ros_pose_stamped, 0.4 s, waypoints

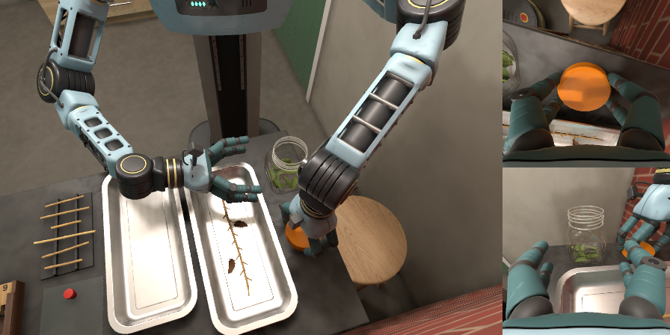R 435 39 73, -15 97 -21, 99 16 0, 106, tips 19 -61 131, 19 61 131, -19 61 131, -19 -61 131. L 559 151 20, 0 0 -100, 88 47 0, 60, tips 19 35 130, 19 -40 131, -19 -41 131, -19 35 131. Base. Camera 771 31 635, -52 2 -86, 5 100 0
right_pose: {position: {x: 0.4346, y: 0.0387, z: 0.0728}, orientation: {x: -0.505, y: -0.591, z: -0.409, w: 0.479}}
right_gripper: {position: 0.1057}
right_thumb: {thumb_x: 0.0185, thumb_y: -0.0609, thumb_z: 0.1312}
right_index: {index_x: 0.0186, index_y: 0.0611, index_z: 0.1309}
right_middle: {middle_x: -0.0186, middle_y: 0.0607, middle_z: 0.1310}
right_ring: {ring_x: -0.0186, ring_y: -0.0611, ring_z: 0.1311}
left_pose: {position: {x: 0.5588, y: 0.1513, z: 0.0201}, orientation: {x: 0.516, y: 0.856, z: -0.001, w: 0.001}}
left_gripper: {position: 0.0596}
left_thumb: {thumb_x: 0.0191, thumb_y: 0.0353, thumb_z: 0.1303}
left_index: {index_x: 0.0186, index_y: -0.0405, index_z: 0.1315}
left_middle: {middle_x: -0.0186, middle_y: -0.0410, middle_z: 0.1312}
left_ring: {ring_x: -0.0186, ring_y: 0.0352, ring_z: 0.1310}
base: {forward: 0.0000, left: 0.0000, turn_left: 0.000}

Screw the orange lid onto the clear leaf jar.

right_pose: {position: {x: 0.4263, y: 0.0939, z: 0.0608}, orientation: {x: -0.505, y: -0.591, z: -0.409, w: 0.478}}
right_gripper: {position: 0.1055}
right_index: {index_x: 0.0186, index_y: 0.0613, index_z: 0.1309}
right_middle: {middle_x: -0.0186, middle_y: 0.0611, middle_z: 0.1308}
right_ring: {ring_x: -0.0186, ring_y: -0.0614, ring_z: 0.1309}
left_pose: {position: {x: 0.5586, y: 0.1513, z: 0.0909}, orientation: {x: 0.433, y: 0.901, z: -0.001, w: 0.001}}
left_gripper: {position: 0.0451}
left_thumb: {thumb_x: 0.0183, thumb_y: 0.0012, thumb_z: 0.1192}
left_index: {index_x: 0.0186, index_y: 0.0136, index_z: 0.1085}
left_middle: {middle_x: -0.0186, middle_y: 0.0132, middle_z: 0.1082}
left_ring: {ring_x: -0.0186, ring_y: -0.0141, ring_z: 0.1075}
